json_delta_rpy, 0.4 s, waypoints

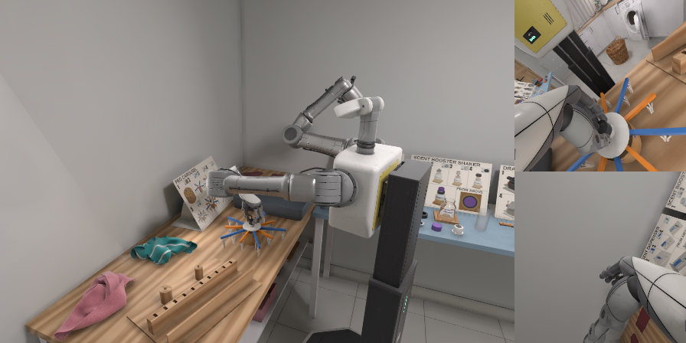R 439 -542 653, 95 -30 8, -24 -88 -42, 104, tips 9 -10 133, 25 112 135, 7 113 135, -11 113 131. L 529 73 113, 0 -2 -100, 99 10 0, 20, tips 15 -31 134, 25 -67 135, 6 -68 136, -11 -61 131. Base. Camera -325 1138 893, 57 -74 -36, -79 -61 0

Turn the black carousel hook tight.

{"right": {"position": {"x": 0.9, "y": -0.8, "z": -0.3}, "thumb": {"thumb_x": 0.0, "thumb_y": 0.1, "thumb_z": 0.0}, "index": {"index_x": 0.0, "index_y": -0.1, "index_z": 0.0}}, "left": {"position": {"x": 1.4, "y": -0.7, "z": -5.6}, "rotation": {"roll": 1.1, "pitch": 0.2, "yaw": -52.6}, "grip": 0.05, "thumb": {"thumb_x": 2.9, "thumb_y": -31.6, "thumb_z": -11.9}, "index": {"index_x": -2.5, "index_y": 18.1, "index_z": -5.9}, "middle": {"middle_x": 0.0, "middle_y": 12.0, "middle_z": -5.0}, "ring": {"ring_x": 0.0, "ring_y": 0.1, "ring_z": 0.0}}}
